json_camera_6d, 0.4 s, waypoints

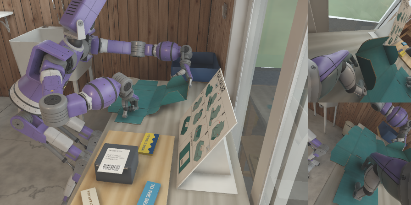R -121 60 1266, -3 92 38, 31 -35 88, 28, tips 16 16 107, 16 74 107, 6 43 74, -10 40 66. L 126 -92 1459, -69 70 -19, -72 -63 29, 30, tips 16 -16 107, 16 -78 107, 6 -44 74, -10 -40 66. Base. Camera 646, 1 -88 -47
{"right": {"position": [-0.121, 0.060, 1.266], "rotation": [-0.950, -0.144, 0.276, 0.310, -0.353, 0.883], "gripper": 0.028, "thumb": [0.016, 0.016, 0.107], "index": [0.016, 0.074, 0.107], "middle": [0.006, 0.043, 0.074], "ring": [-0.010, 0.040, 0.066]}, "left": {"position": [0.126, -0.092, 1.459], "rotation": [-0.088, -0.337, -0.937, -0.722, -0.627, 0.293], "gripper": 0.030, "thumb": [0.016, -0.016, 0.107], "index": [0.016, -0.078, 0.107], "middle": [0.006, -0.044, 0.074], "ring": [-0.010, -0.040, 0.066]}, "base": [0.000, 0.000, 0.000]}

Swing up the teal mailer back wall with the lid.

{"right": {"position": [-0.124, 0.077, 1.268], "rotation": [-0.951, -0.151, 0.271, 0.306, -0.314, 0.899], "gripper": 0.032, "thumb": [0.016, 0.016, 0.108], "index": [0.014, 0.082, 0.114], "middle": [0.006, 0.043, 0.074], "ring": [-0.010, 0.040, 0.066]}, "left": {"position": [0.117, -0.107, 1.440], "rotation": [-0.146, -0.360, -0.922, -0.711, -0.610, 0.350], "gripper": 0.030, "thumb": [0.015, -0.016, 0.107], "index": [0.016, -0.078, 0.108], "middle": [0.006, -0.044, 0.074], "ring": [-0.010, -0.040, 0.066]}, "base": [0.000, 0.000, 0.000]}
